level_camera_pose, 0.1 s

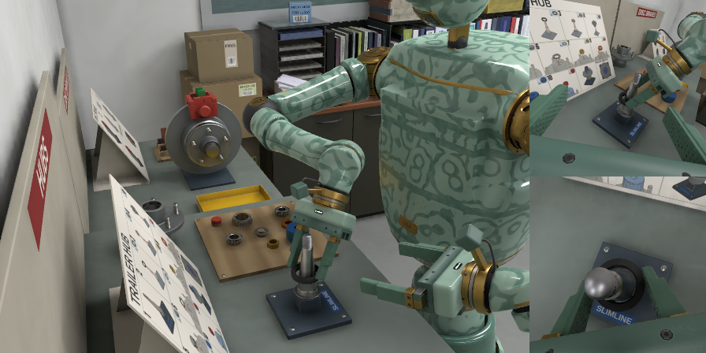R 60 572 820, -35 84 -42, -76 1 65, 56. L 172 461 656, -76 18 63, 64 0 77, 110. Base. Camera 664, -1 42 91, 100 4 0
R515643455465584458424501565056 L543615414424518563564500577110 B500500500

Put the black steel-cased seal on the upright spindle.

R515648455465583457424501564051
